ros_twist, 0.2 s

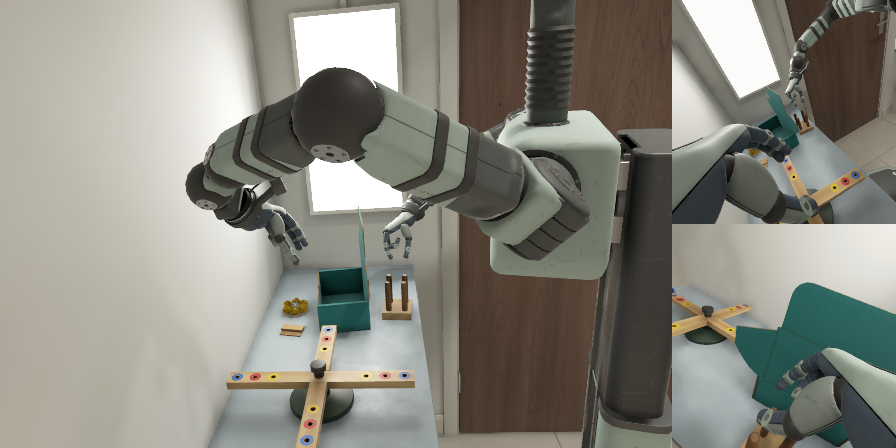R 377 -326 188, -16 49 -86, 94 33 1, 16, tips 13 19 105, 13 59 105, 5 37 62, -8 34 56. L 443 141 398, -47 -12 -88, -25 97 0, 53, tips 12 -7 105, 20 -72 106, 6 -72 105, -9 -34 55. Base. Camera 102 844 720, 33 -88 -34, -94 -32 -8

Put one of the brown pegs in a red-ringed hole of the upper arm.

right_twist: {linear: {x: 0.105, y: -0.195, z: -0.088}, angular: {x: 0.09, y: 0.06, z: -0.10}}
right_gripper: {position: 0.016}
right_thumb: {thumb_x: 0.000, thumb_y: 0.000, thumb_z: 0.000}
right_index: {index_x: 0.000, index_y: 0.000, index_z: 0.000}
right_middle: {middle_x: 0.000, middle_y: 0.000, middle_z: 0.000}
right_ring: {ring_x: 0.000, ring_y: 0.000, ring_z: 0.000}
left_twist: {linear: {x: 0.000, y: 0.000, z: 0.000}, angular: {x: 0.00, y: 0.00, z: 0.00}}
left_gripper: {position: 0.053}
left_thumb: {thumb_x: 0.000, thumb_y: 0.000, thumb_z: 0.000}
left_index: {index_x: 0.000, index_y: 0.000, index_z: 0.000}
left_middle: {middle_x: 0.000, middle_y: 0.000, middle_z: 0.000}
left_ring: {ring_x: 0.000, ring_y: 0.000, ring_z: 0.000}
cmd_vel: {linear: {x: 0.000, y: 0.000}, angular: {z: 0.00}}
